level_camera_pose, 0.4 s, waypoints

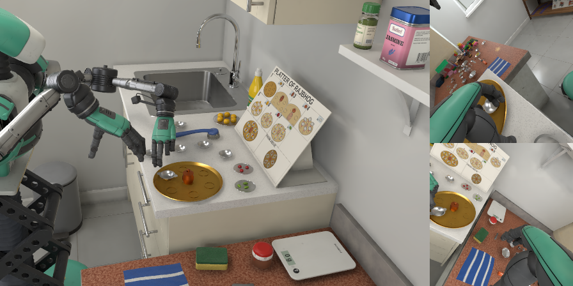R -210 565 911, 0 100 0, 99 0 16, 96, tips 15 -12 123, 21 106 124, 4 106 125, -13 107 122, -28 104 102. L -141 770 1231, 1 100 1, 1 -1 100, 62, tips 15 -8 125, 24 -85 125, 7 -85 125, -10 -40 66, -21 -39 60. Base. Camera 813, 3 50 87, 100 -6 0
R447641478500600500599500516096t500500500i500500500m500500500r500500500l500500500 L465692558501600501501499600062t500500500i500500500m500500500r500500500l500500500 B500500500

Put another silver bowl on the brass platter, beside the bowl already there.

L455695576500600501485499599062t500501500l500500499
